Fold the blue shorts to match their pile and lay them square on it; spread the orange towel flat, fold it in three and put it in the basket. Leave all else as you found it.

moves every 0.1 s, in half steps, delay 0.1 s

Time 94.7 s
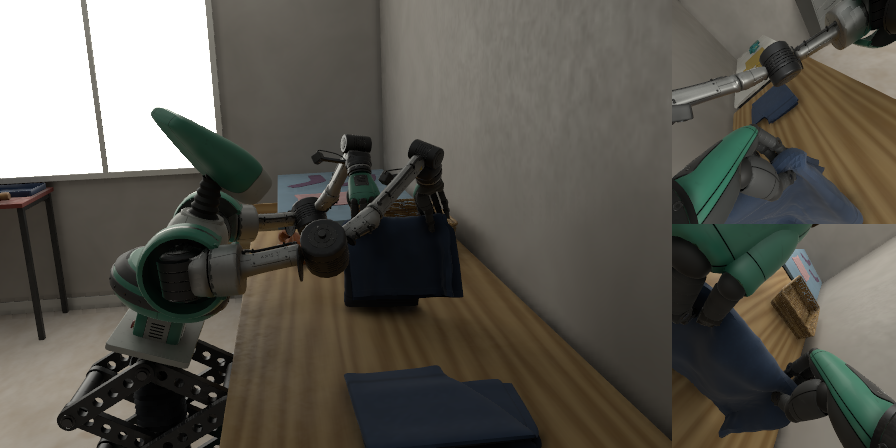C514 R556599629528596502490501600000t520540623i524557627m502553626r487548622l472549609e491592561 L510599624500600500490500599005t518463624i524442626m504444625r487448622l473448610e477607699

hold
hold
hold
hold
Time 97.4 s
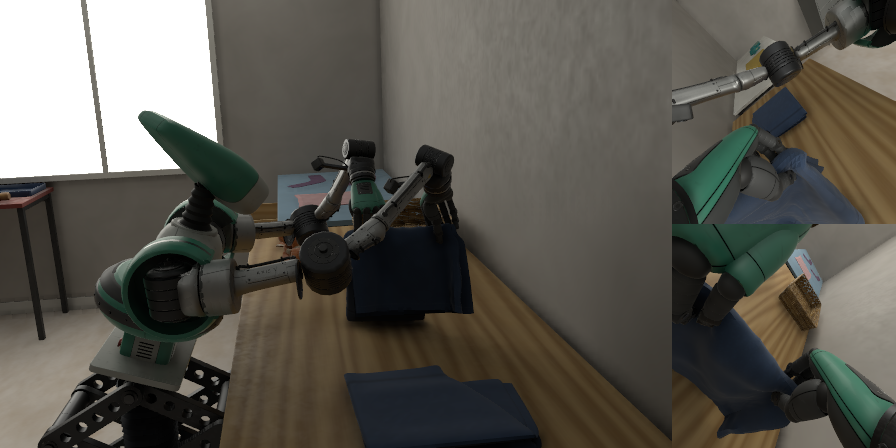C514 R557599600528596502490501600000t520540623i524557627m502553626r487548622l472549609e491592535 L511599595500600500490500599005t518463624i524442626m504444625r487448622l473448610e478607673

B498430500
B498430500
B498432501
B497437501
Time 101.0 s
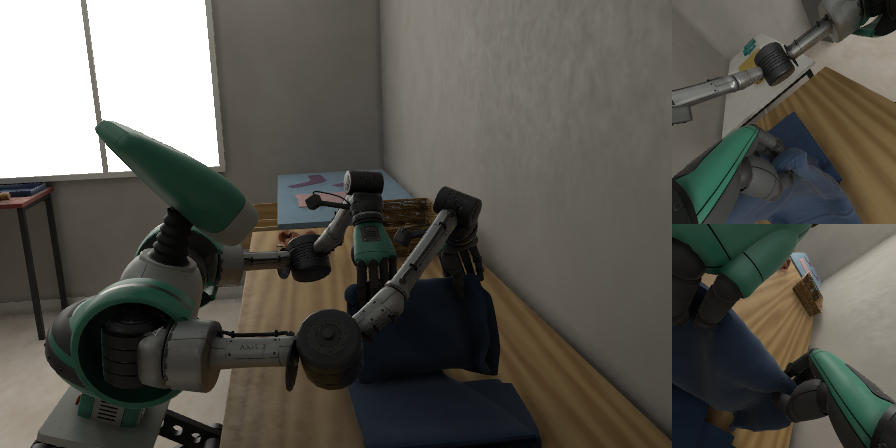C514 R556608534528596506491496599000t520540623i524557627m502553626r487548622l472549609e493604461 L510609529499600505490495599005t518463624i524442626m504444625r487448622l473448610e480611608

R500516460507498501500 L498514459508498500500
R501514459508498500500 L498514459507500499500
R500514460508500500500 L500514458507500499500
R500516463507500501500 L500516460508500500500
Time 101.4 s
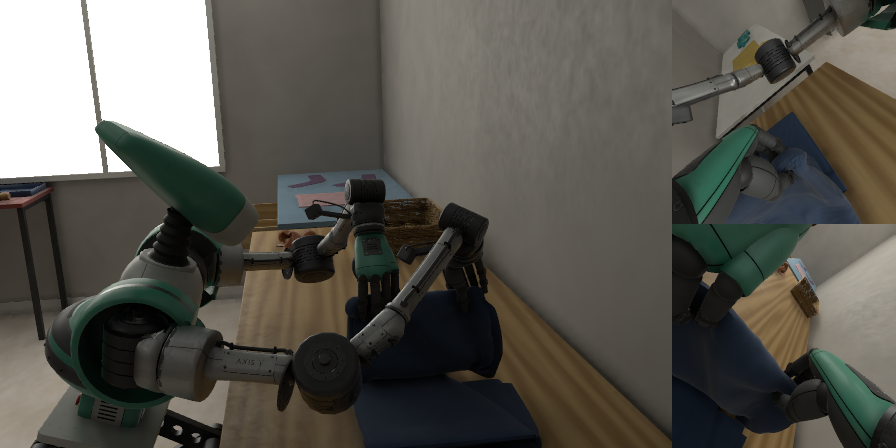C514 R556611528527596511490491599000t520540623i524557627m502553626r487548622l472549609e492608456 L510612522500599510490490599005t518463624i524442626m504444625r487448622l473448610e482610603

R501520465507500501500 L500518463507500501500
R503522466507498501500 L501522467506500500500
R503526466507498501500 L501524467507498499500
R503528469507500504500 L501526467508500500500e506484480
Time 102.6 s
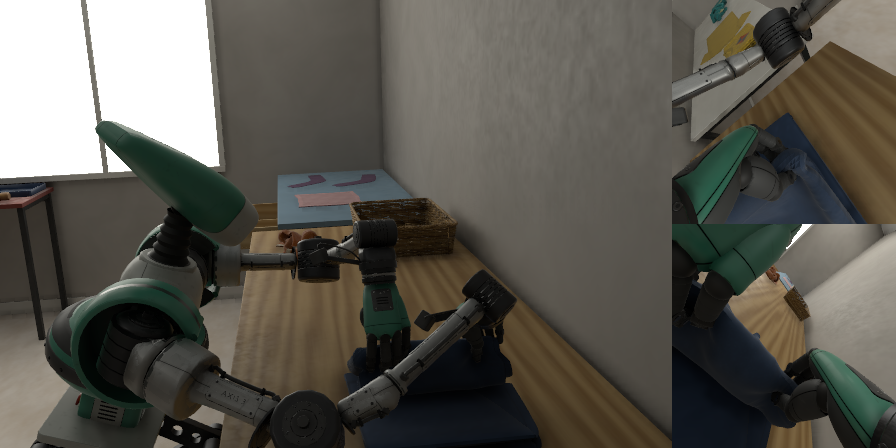C514 R558627508523594527490475596000t520540623i524557627m502553626r487548622l472549609e485622441 L512628502498596527490473596005t518463624i524442626m504444625r487449622l473448610e486606585

R503524469509498503500 L503524466507500499500
R504524470507500504500 L503522469507500499500
R504522473506500503500 L501520473508500500500
R501516479504500501500 L501514479e500490477
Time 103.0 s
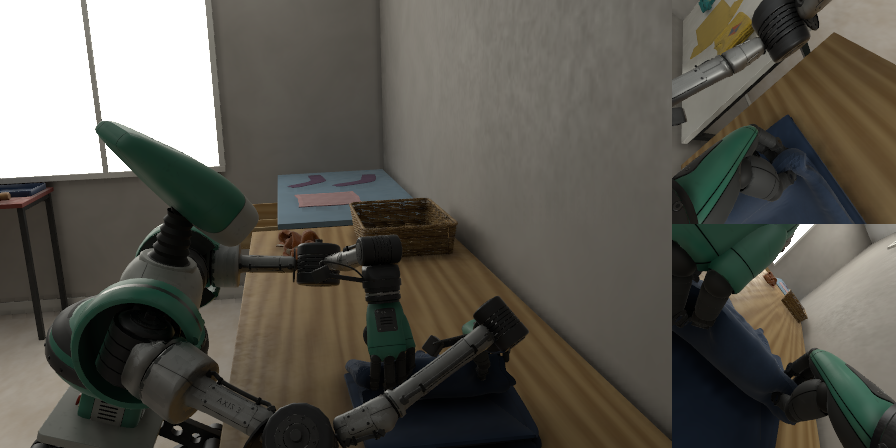C514 R559633501520593532490469595000t520540623i524557627m502553626r487548622l472549609e483625438 L513633496499595532490468594005t518463624i524443626m504444625r487449622l473448610e486606578

R501510484504500501500 L501510484503500500500e500486489
R500504492
L500502497r501505498
hold
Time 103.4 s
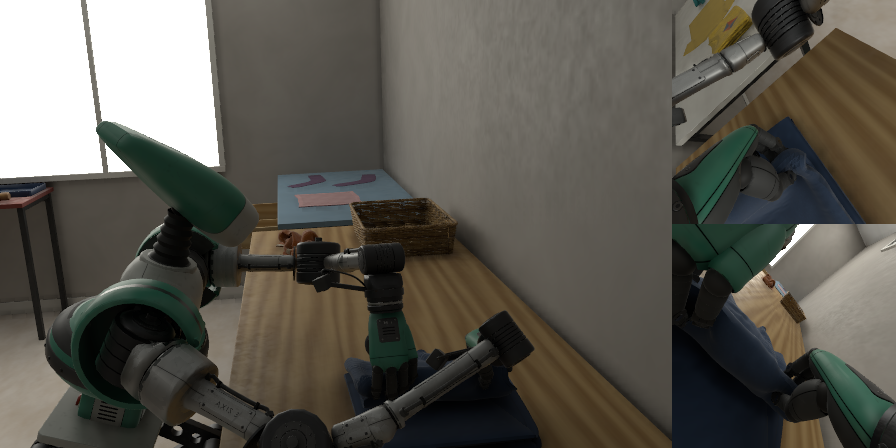C514 R559635499519592535490467594000t520540623i524557627m502553626r487548622l472549609e482626437 L514635493498594534490466594005t518463624i524443626m504444625r487449622l473448610e486604574

hold
hold
R500500497 L499498496501498499500
R500502492501500501500 L499500493503498500500e499484493
R500504486504500501500 L500504486503500500500e498478487
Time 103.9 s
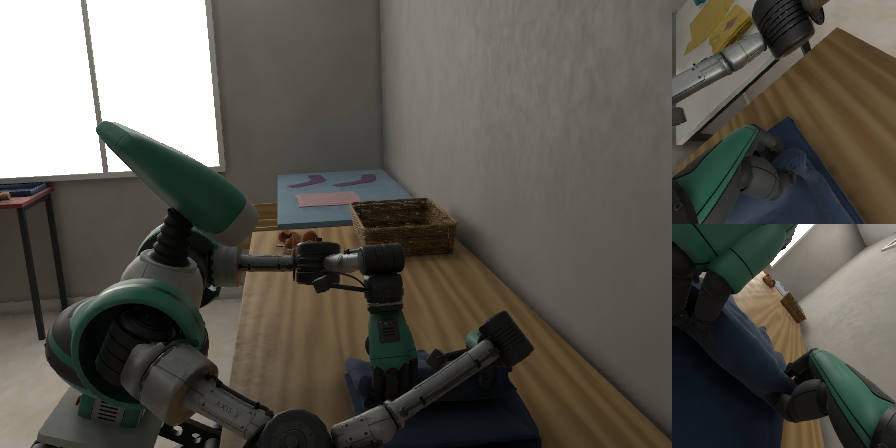C514 R559635499519592534490467594000t520540623i524557627m502553626r487548622l472549609e482626437 L514635493498594534490466593005t518463624i524443626m504444625r487449622l473448610e486604574

R500506480506498500500 L500506480506500500500e497480480
R500510477504498501500 L498508476506500500500e497484472
R503508475506500503500 L498508476506500500500e496482470
R501508476507500501500 L498506476506500500500e494482469
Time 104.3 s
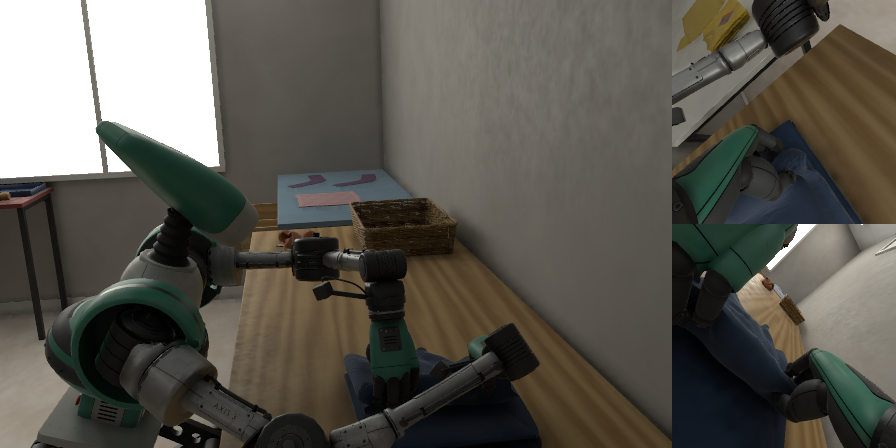C514 R559637495518591538490464593000t520540623i524557627m502553626r487548622l472549609e481627436 L514637489498593538490462592005t518463624i524443626m504444625r487449622l473448610e486600570

R501510476507500501500 L500508475506498500500e493484468
R501512476506500503500 L500510475506500500500e493484465
R501508476506500503500 L501508476507500499500e490484465
R500508477504498501500 L500508477506500500500e490488468
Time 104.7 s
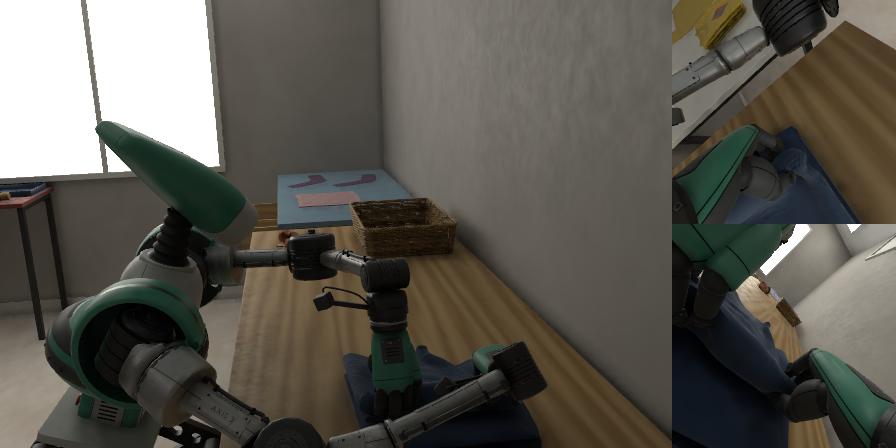C514 R560639489516589543490458590000t520540623i524557627m502553626r487548622l472549609e480628435 L514639484498590543490457590005t518463624i524443626m504444625r487449622l473448610e484595561

R500508480504498501500 L500508480504500499500e491488469
R501508484504500501500 L500508483503500500500
R501506487 L501504487503500500500
hold
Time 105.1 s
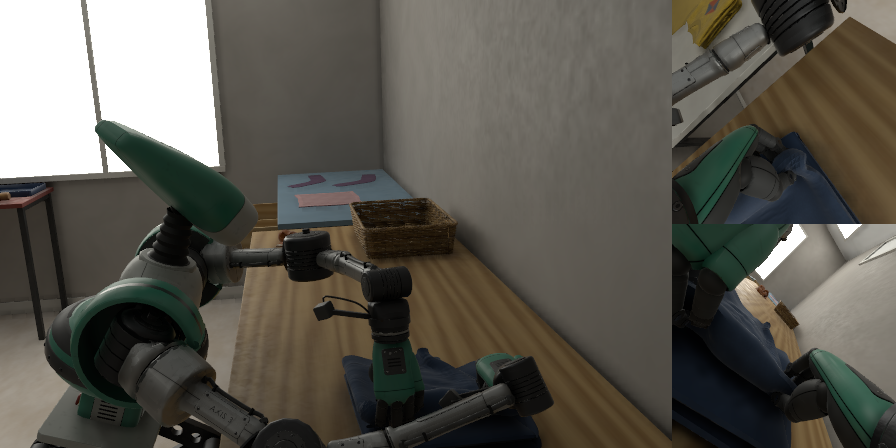C514 R560640486515588545490456589001t520540624i524558627m502553626r487548622l472549609e479628434 L514640480498589545490455589005t518463624i524443626m504444625r487449622l473448610e482594556

hold
hold
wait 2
R500500497 L500498497t501467485
R501498496t498523490i496484493m502495496r500504500l499505501 L499496496t500476490i496514494m501505497r500500499l499496500e499488496
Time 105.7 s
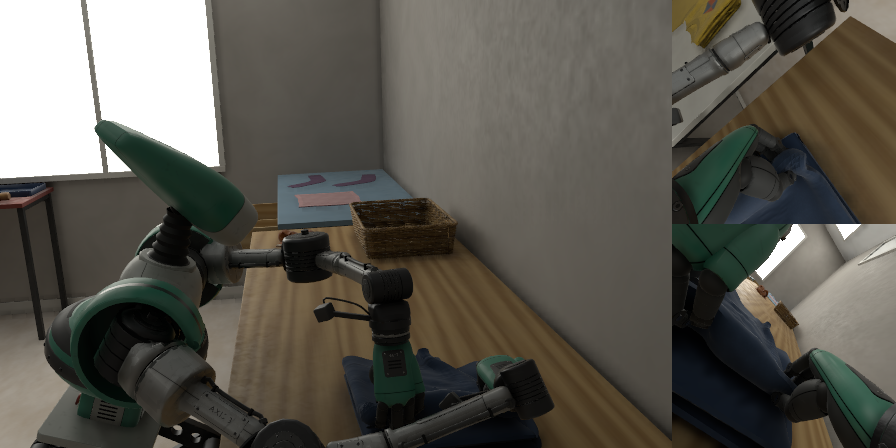C514 R560640486515588545490456589001t520540624i524558627m502553626r487548622l472549609e479628434 L514640480498589545490455589005t518463624i524443626m504444625r487449622l473448610e482594555

R500494494t496503498i497499498m501506499r500513501l499512501 L500494494t498495497i497500498m500495499r500489500l499489500e496482496
R500494494t495487501i498510499m501511500r500518501l499518501 L500494494t497510500i498490499m500488500r500485500l500481500e496484496
R499492496t495484501i499511499m501512499r500518500l501518500 L499492496t498513500i498489499m500488500r501488499l500486500
R500492497t496494501i499500499m501502500r500501499l502502499 L499494496t498506501i499498500m500498500r501497499l501498499
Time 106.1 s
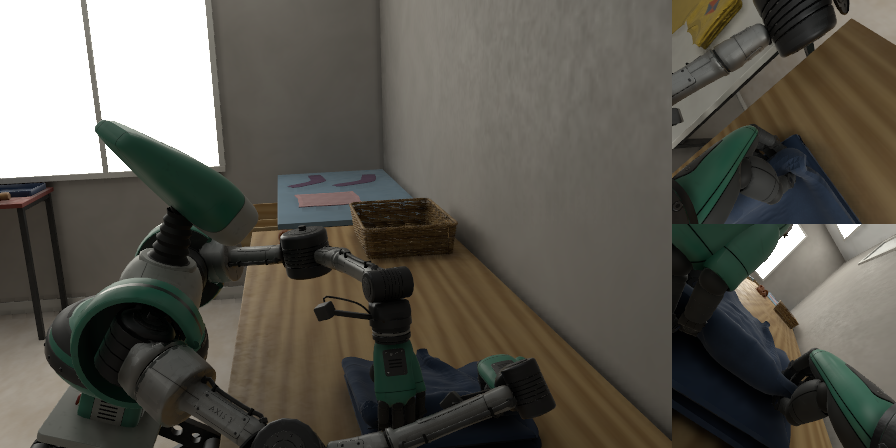C514 R560639485515588545490456589015t517533624i522564626m503562626r487563623l471564611e479628434 L514639479498589545490455589017t516468624i522436625m504436625r487437622l472433610e481591555

R500490497t499497500i499500500m500502500r500500499l501501499 L499494496t499505501i499497500m500498500r500496500l500498499
R500492497t500495500i500504500m500506500r500505499l501506499 L500494497t500507500i500494500m500494500r500491500l500492500
R499494496t501489500i500512500m500513500r501510500l501511500 L500494497t500513500i500487500m500487500r500489500l501488500
R499492496t500485500i500516500m500514500r500515500l500516500 L500494497t500515500i500485500m500485500r500488500l500485500
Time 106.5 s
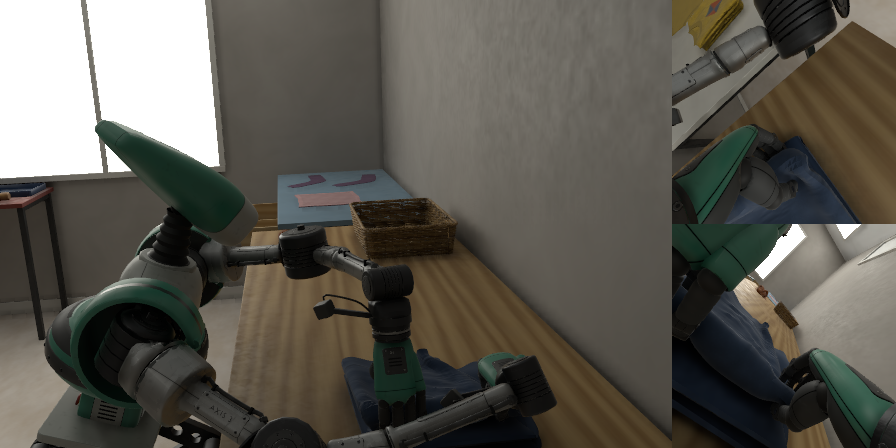C514 R560638484515588545490456589029t515525625i521569626m504569625r487569621l472571610e480627434 L514638478498589545490455589034t515478624i521429625m504429625r488428622l472426609e481591554

R499492496t500487500i500513500m500513500r500512500l500511500 L499494496m500489500r500489500
R500492497r500510500l500507499 L500492494
R501494496l500504499 L500492494
R501494496 L499494496
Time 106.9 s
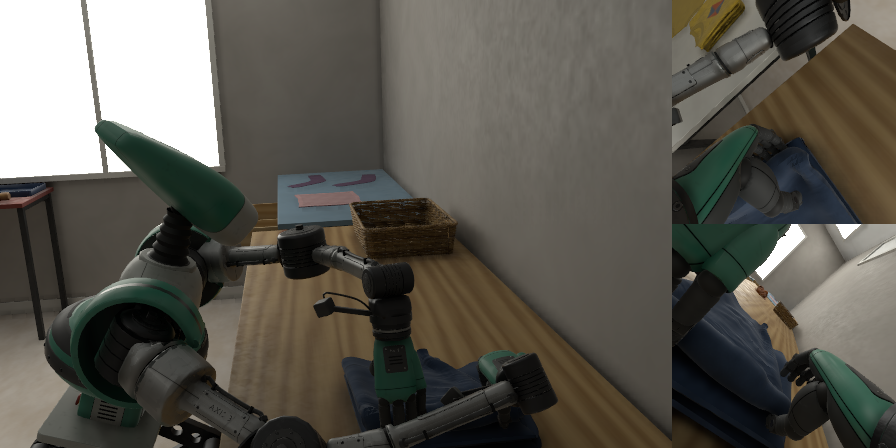C514 R560637483515588545490456589059t515510625i521584626m504584625r488584622l473585609e480626434 L514637477498589545490455589059t515490624i521416625m504416625r488416621l472414609e480590552

R499494496 L499494496
R499494496 L501494496
R499494496 L500494494
R500494494 L499494496
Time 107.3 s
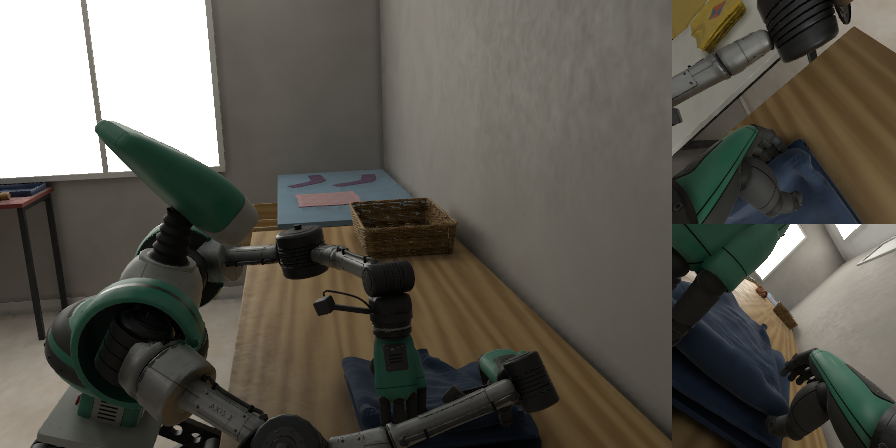C514 R560636482515588545490456589059t515510625i521584626m504584625r488585622l472587609e480626433 L515636476498589545490455589060t515490624i521416625m504416625r488416621l472414609e480590551

hold
hold
hold
hold
R500484497497500500500 L500484497494500500500
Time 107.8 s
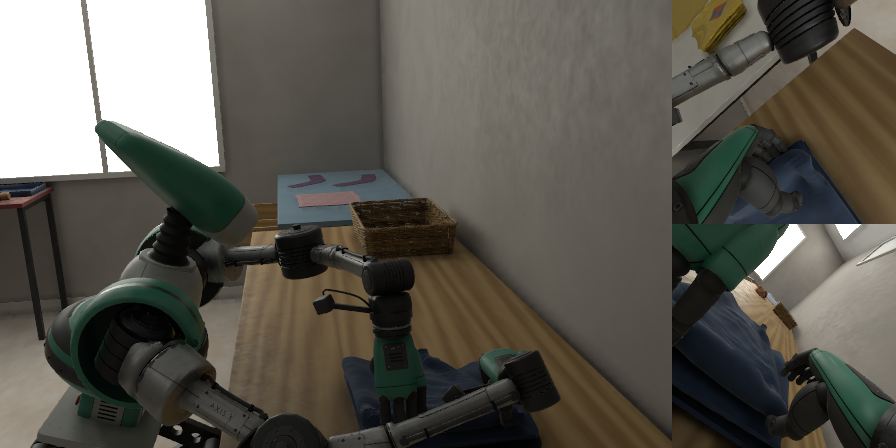C514 R560635482515588545490456589059t515510625i521584626m504584625r488585622l472587609e480625433 L514636476498589545490455589060t515490624i521416625m504416625r488416621l472414609e479590550

R500466494492498500500 L500466497487500499500e506482520
R500450492484500499500 L499450499479500499500e512476537
R499444496480502500500 L499444504476498499500e513482552
R499450504482512504500 L497446520476488496500e519484569
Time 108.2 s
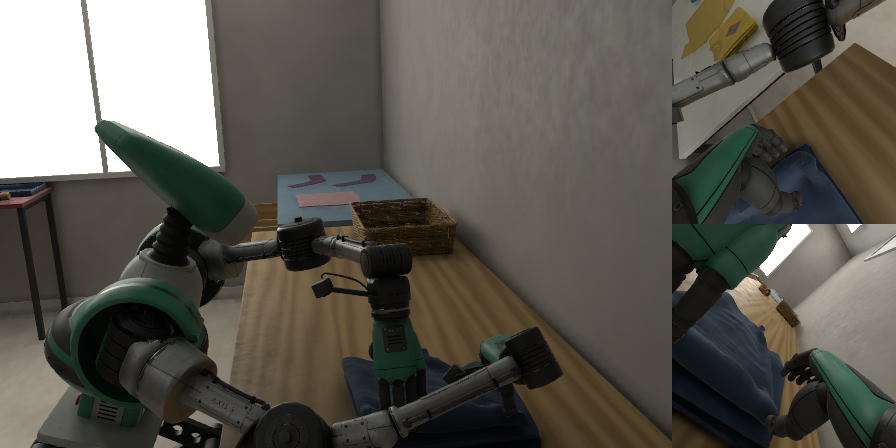C514 R560627480516592537490464593059t515510625i521584626m504584625r488585622l472587609e482619433 L514627475498594534489466594060t515490624i521416625m504416625r488416621l472414609e481586557

R499460513483522509500 L496452538479476493500e518480590
R496472521483530509500 L491458567482470493500e515484616
R496474530485532507500 L485462589482468493500e508488631
R495480537485532507500 L484470605482468493500e495492644
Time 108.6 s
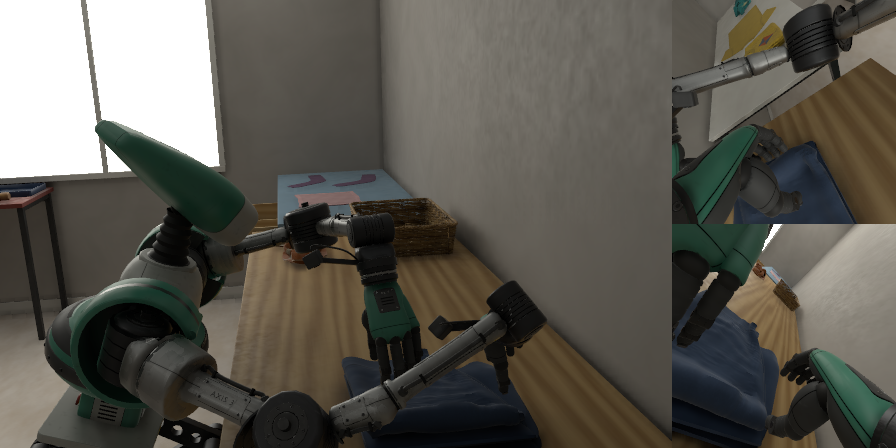C514 R560620483515596523510476596059t515510625i521584626m504584625r488585622l472587609e482617431 L513618487499598519470481593060t515490624i521416625m504416625r488416621l472414609e484583579

R495482540486532509500 L484476608483470494500e483494637
R493490538489532509500 L487482602487468496500e475498616
R493494535493534507500 L488484592491466497500e470498599
R490498533496534507500 L491488584494466497500e467494582
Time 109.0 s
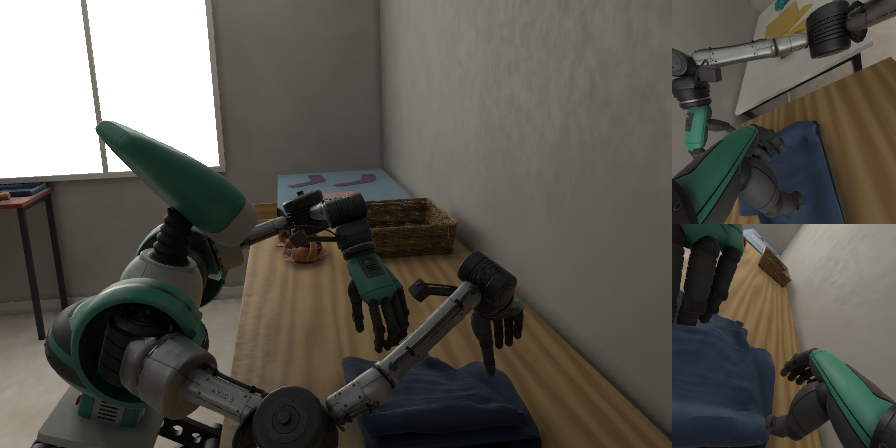C514 R559618491513598511533485593059t515510625i521584626m504584625r488585622l472587609e482615431 L510614507500600508448493585060t515490624i521416625m504416625r488416621l472414609e479582605

R489500534497536506500 L492490582499466499500e465494572
R488500535500536506500 L492492582500464500500e462492567
R488500538500536506500 L492492582499464499500e461494560
R485500538500536506500 L494492581499464499500e458496560
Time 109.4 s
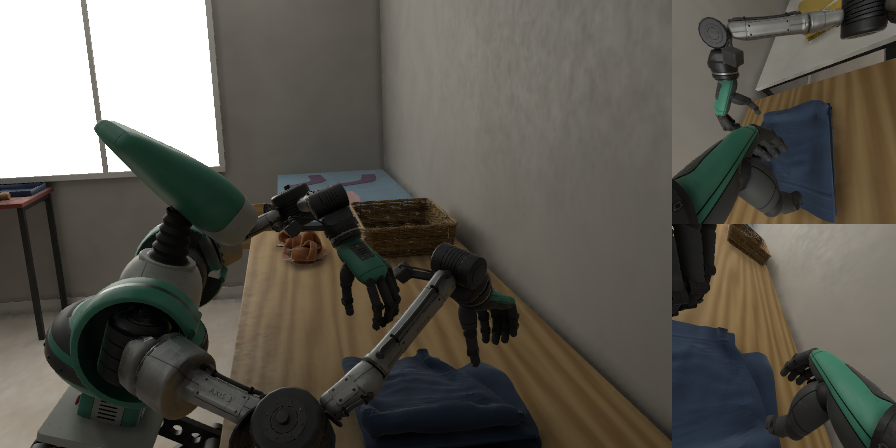C514 R556619498511599507556488582059t515510625i521584626m504584625r488585622l472587609e481616431 L508612524499600506428495570060t515490624i521416625m504416625r488416621l472414609e471581619

R482498541499536504500e504492504 L494490581499464499500
R482502541499538504500e507492507 L492492579499464499500
R481498543500538506500 L492492579499466499500
R479502544500536506500 L492494579499466499500
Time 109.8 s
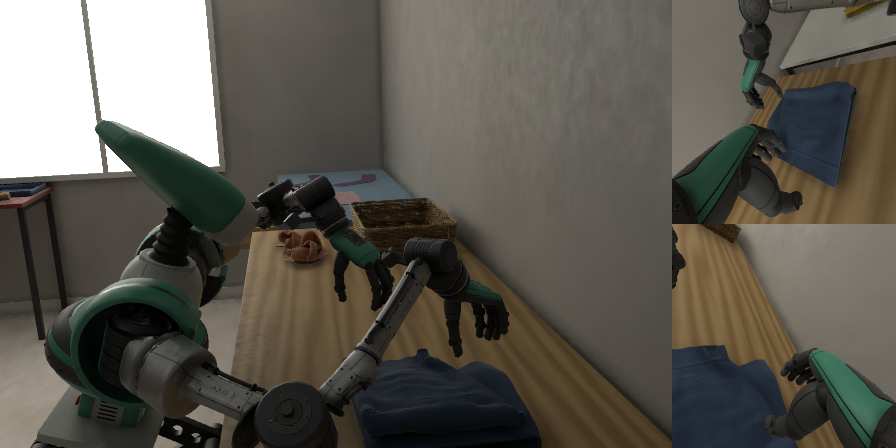C514 R553619505509599504574490567059t515510625i521584626m504584625r488585622l472587609e482614432 L506611538499600504415497552060t515490624i521416625m504416625r488416621l472414609e464581628

R478504545500536506500 L494494581499464499500
R476506547500536506500 L492494579499464499500
R473506547500536506500 L494496578500464500500
R472506548497536506500 L494496578500464500500
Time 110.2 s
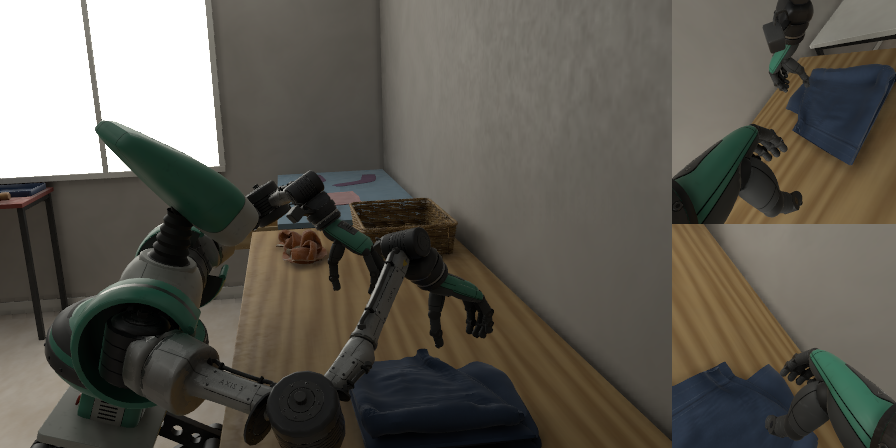C514 R548620514505600503589494546059t515510625i521584626m504584625r488585622l472587609e485614437 L505610555499600502404499529060t515490624i521416625m504416625r488416621l472414609e453583638

R474508550497536506500 L495498576499466499500e449510532
R475508548499534504500 L496498572499468499500e451506527
R475510543499530504500 L496498564499470499500
R479508533500522503500 L496498550500476500500
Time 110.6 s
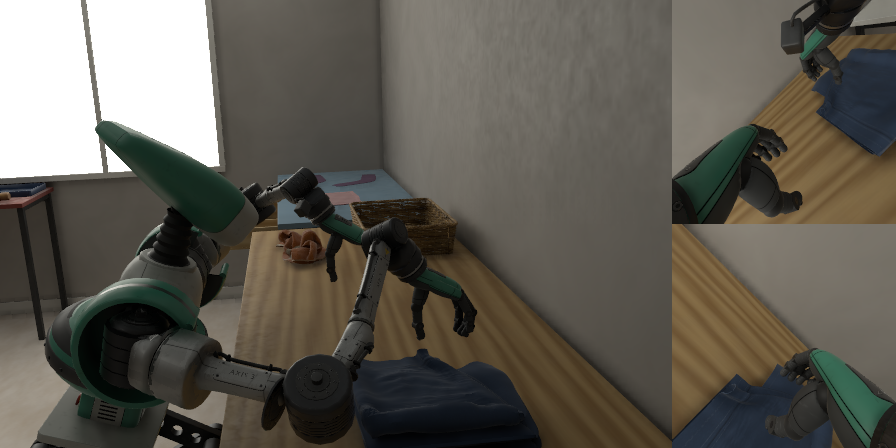C514 R542622525501600500598499520059t515510625i521584626m504584625r488585622l472587609e490612448 L504610572500600500400500502060t515490624i521416625m504416625r488416621l472414609e441586645

R486506523500516503500 L496498535500484500500
R493502513 L499498518500492500500
hold
R500500500500502500500
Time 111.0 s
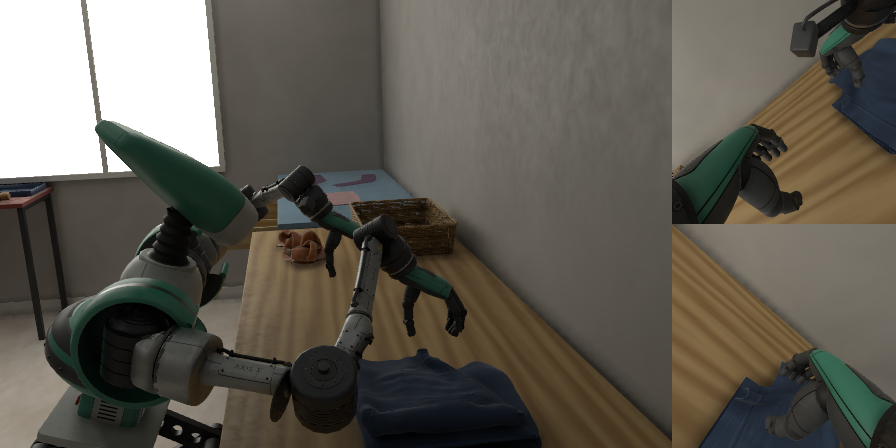C514 R540623529500600500599500513059t515510625i521584626m504584625r488585622l472587609e491612452 L503609577500600500400500495060t515490624i521416625m504416625r488416621l472414609e438587647

hold
R500500500500500500500
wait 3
L501500499
hold
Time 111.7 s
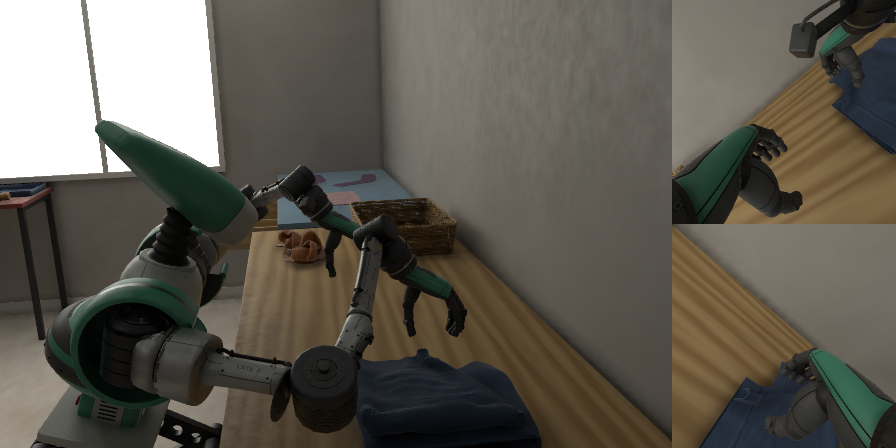C514 R540623529500600500599500512059t515510625i521584626m504584625r488585622l472587609e491612452 L504610577500600500400500495060t515490624i521416625m504416625r488416621l472414609e439587647

hold
L499498499
hold
R499500501
R497504503500500497500
R497510506500500492500
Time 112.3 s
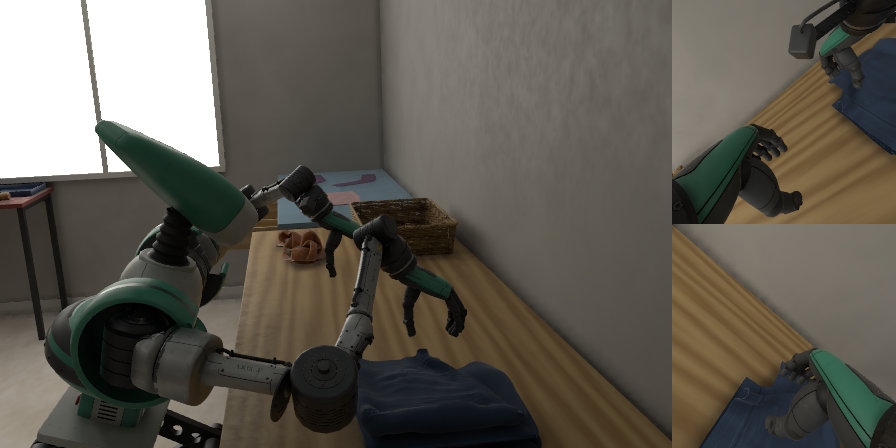C514 R540623529500600500599500512059t515510625i521584626m504584625r488585622l472587609e491612452 L504609576500600500400500495060t515490624i521416625m504416625r488416621l472414609e439587646

R496514507501500487500
R494516509501500484500
R496518510500500483500
R496520513500500483500
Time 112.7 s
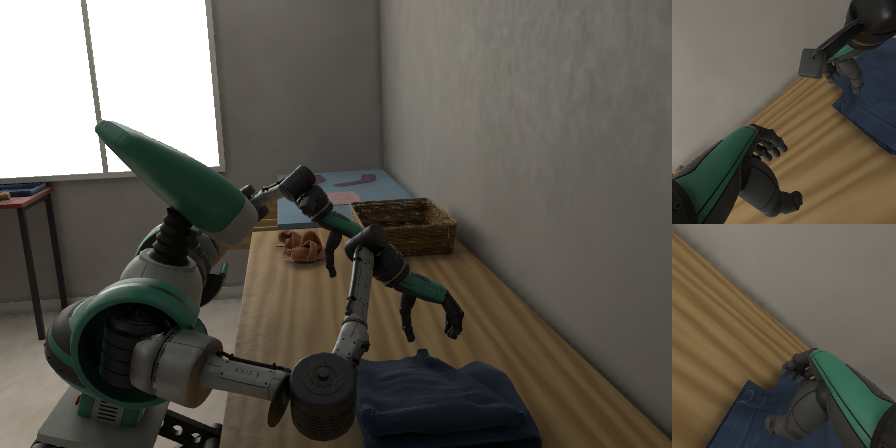C514 R539626530509600501599491512059t515510625i521584626m504584625r488585622l472587609e490614451 L504609576500600500400500495060t515490624i521416625m504416625r488416621l472414609e439587646

R494522511501500482500e496510490
R494520511501500482500
R494520511501500482500
R494520511500500483500
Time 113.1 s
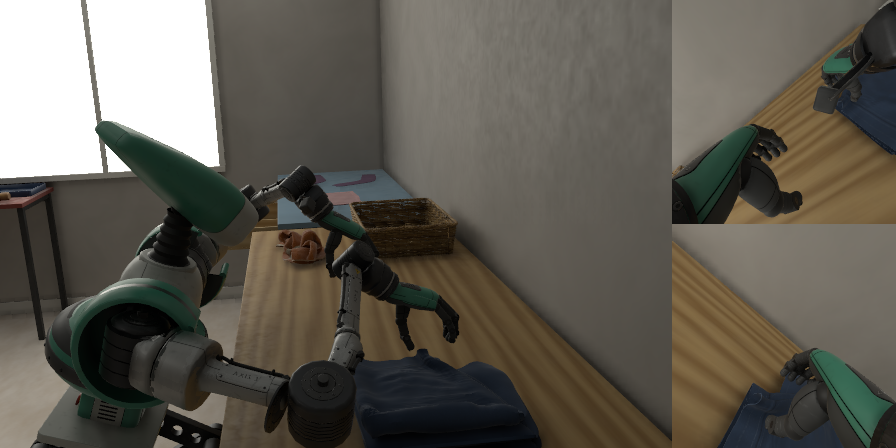C514 R539631533522598501597478512059t515510625i521584626m504584625r488585622l472587609e490616449 L504609576500600500400500495060t515490624i521416625m504416625r488416621l472414609e439587646

R494520511501500484500
R496516510501500487500
R496512507501500490500
R496506504500500494500
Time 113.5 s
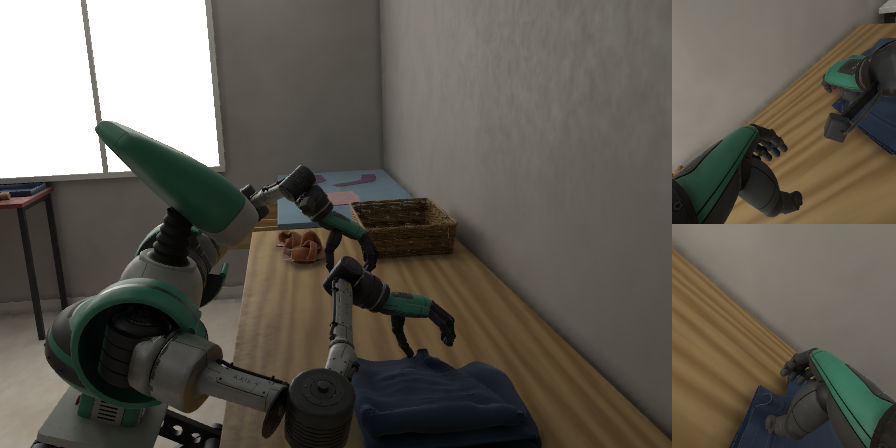C514 R539634535532595502594468512059t515510625i521584626m504584625r488585622l472587609e489619449 L504609576500600500400500495060t515490624i521416625m504416625r488416621l472414609e439587646

R499502501
hold
R500500500
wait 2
R503500500
R506502500
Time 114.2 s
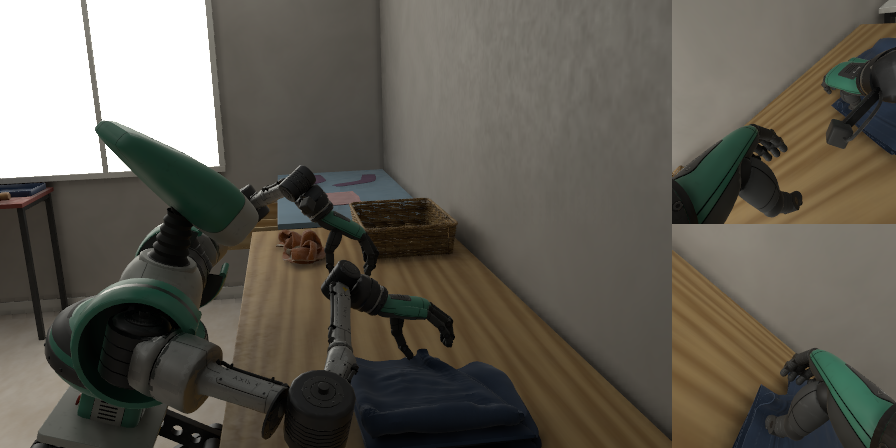C514 R538635535534594502593466512059t515510625i521584626m504584625r488585622l472587609e489620449 L504609576500600500400500495060t515490624i521416625m504416625r488416621l472414609e439587646

R510504501
R511504503
R514504503500500497500
R516504501
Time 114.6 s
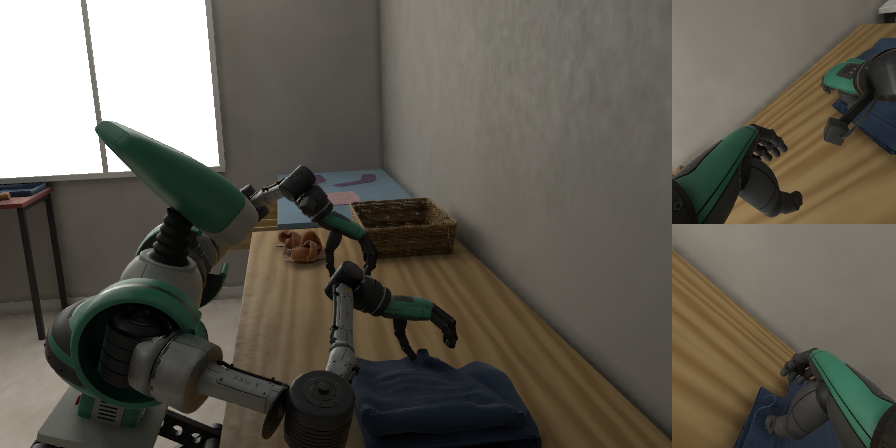C514 R540636536533594502594467512059t515510625i521584626m504584625r488585622l472587609e489620450 L504609576500600500400500495060t515490624i521416625m504416625r488416621l472414609e439587646

R516504501
R517502503
R517502503
R518500501
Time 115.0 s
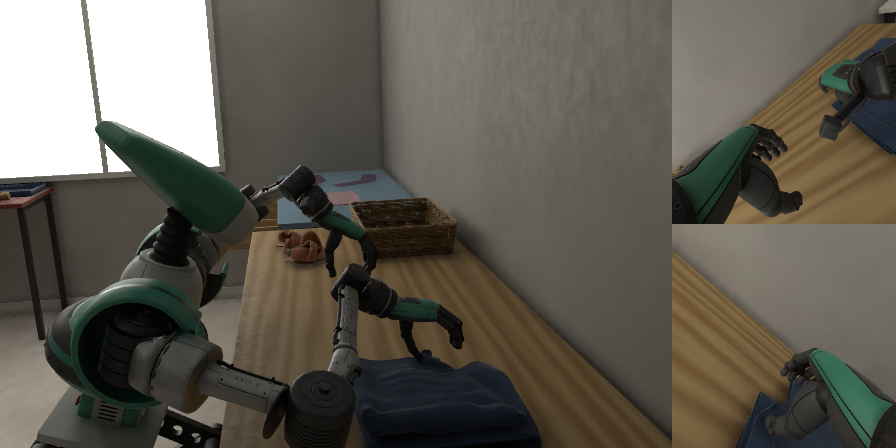C514 R544637536534594502593466512059t515510625i521584626m504584625r488585622l472587609e489621450 L504609576500600500400500495060t515490624i521416625m504416625r488416621l472414609e439587646

R518500501
R517500503
R517502503
R517502503e503492503
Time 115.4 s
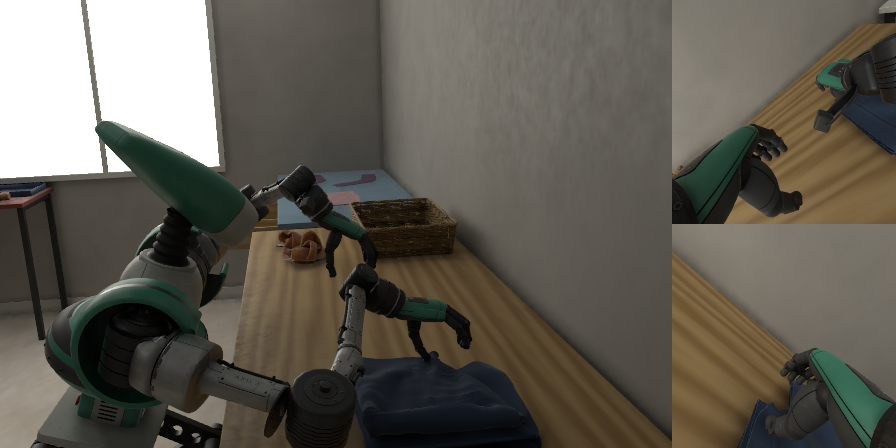C514 R547637537534594502593466512060t515509625i521584626m504584625r488585622l472587609e489620451 L504609576500600500400500495060t515490624i521416625m504416625r488416621l472414609e439587646

R518502501
R517502503
R516504501
R514504500
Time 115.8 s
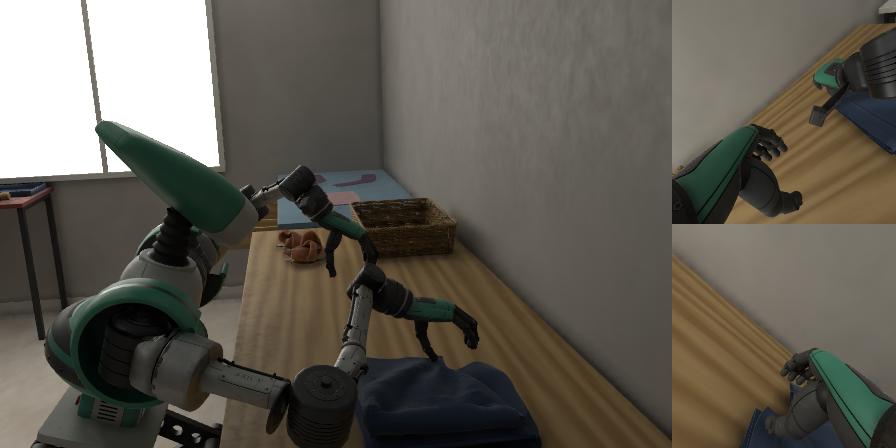C514 R551638537534594502593466512060t515509625i521584626m504584625r488585622l472587609e490619453 L504609576500600500400500495060t515490624i521416625m504416625r488416621l472414609e439587646

R511504500t501501500
R507504501
R503502500
hold
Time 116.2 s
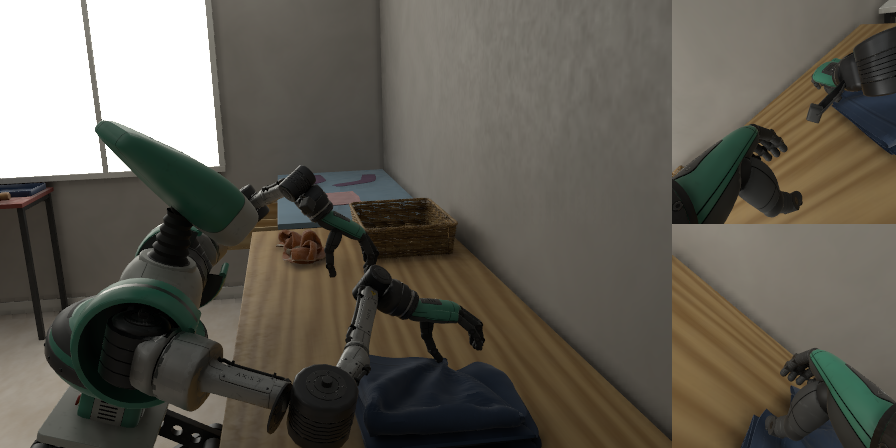C514 R553638537534594502593466512060t515509624i521584626m504584625r488585622l472587609e490620453 L504609576500600500400500495060t515490624i521416625m504416625r488416621l472414609e439587646

hold
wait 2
R500486500t501501499
R500470500
R497454500500500500500
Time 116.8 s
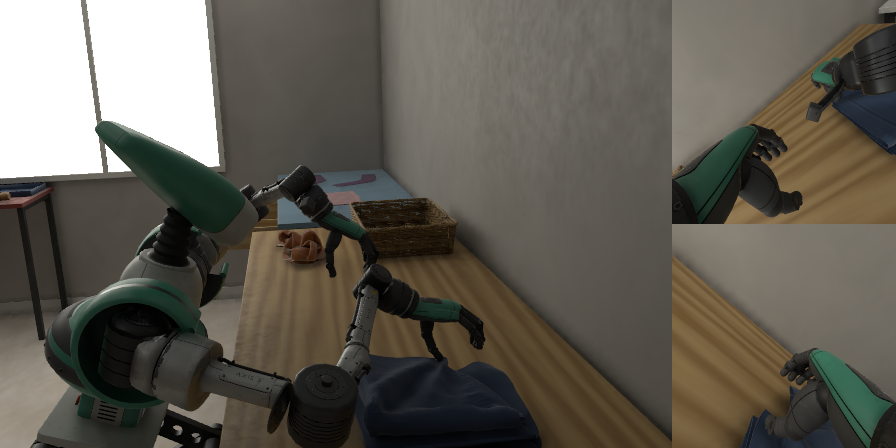C514 R553636537534594502593466512059t516510624i521584626m504584625r488585622l472587609e490619453 L504609576500600500400500495060t515490624i521416625m504416625r488416621l472414609e439587646

R494446500501500501500t499500500
R489446497500500506500
R486450492500502508500t499499501e506470503
R484452485499502510500
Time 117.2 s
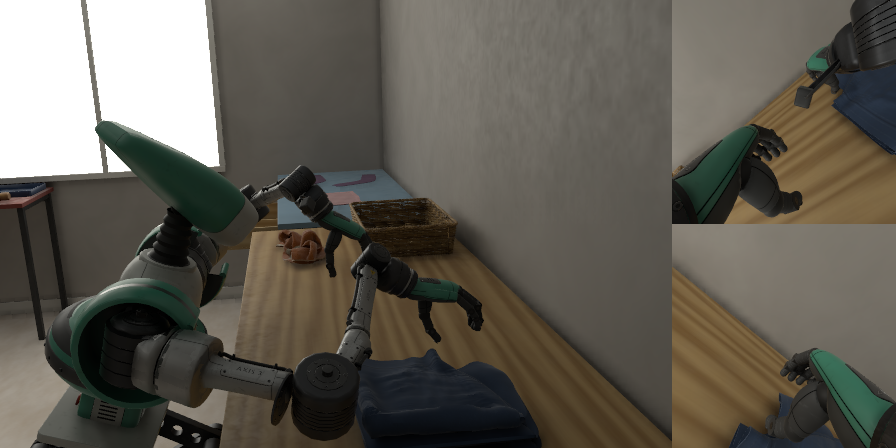C514 R552627537532595502594468512059t515510624i521584626m504584625r488585622l472587609e491616454 L504609576500600500400500495060t515490624i521416625m504416625r488416621l472414609e439587646

R484454476500502511500
R480458469500502511500
R477458463500502511500 L500500500
R473460456500502511500
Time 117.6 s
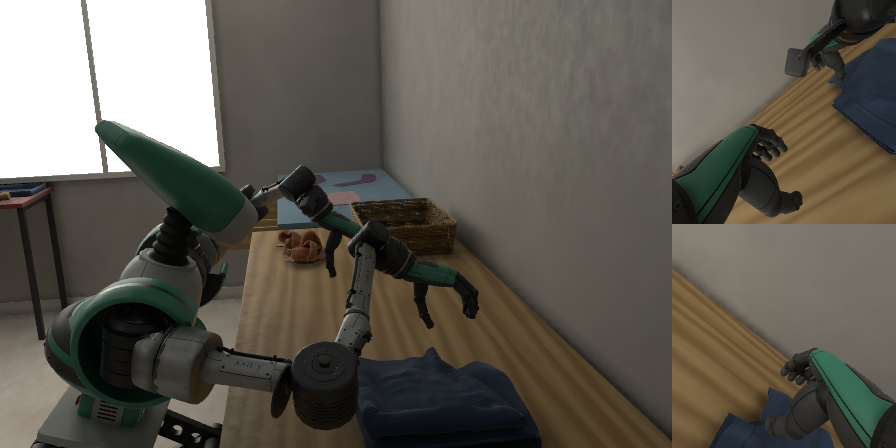C514 R547617531524597501596476510060t515509625i521584626m504584625r488585622l472587609e491610451 L504610576500600500400500495060t515490624i521416625m504416625r488416621l472414609e439587646

R470462448500504511500
R467464442499502510500
R464466437499502510500e487484456
R461470428500502511500
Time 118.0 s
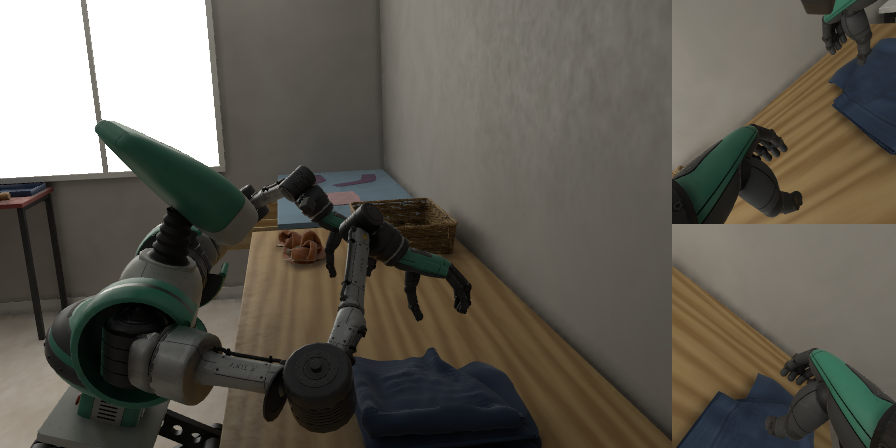C514 R542610521518598501598482509060t515509625i521584626m504584625r488585622l472587609e490608446 L504610576500600500400500495060t515490624i521416625m504416625r488416621l472414609e439587646

R458472423500502511500e474480438
R456476417499502513500e464470428
R453478411499502513500e453462417
R448482404500502511500e444474417
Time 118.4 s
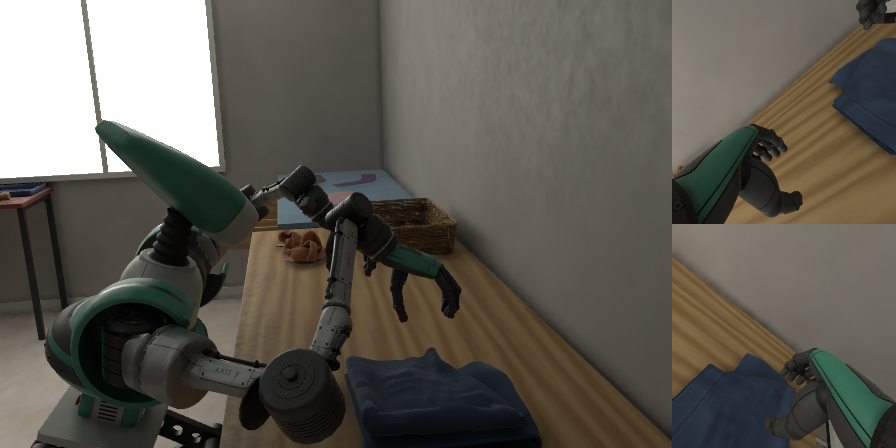C514 R531604502510600500599490507060t515509625i521584626m504584625r488585622l472587609e482602429 L504609576500600500400500495060t515490624i521416625m504416625r488416621l472414609e439587646

R447486400500502511500e437490421
R448488401500502511500
R453492408500502511500
R461498425500502508500
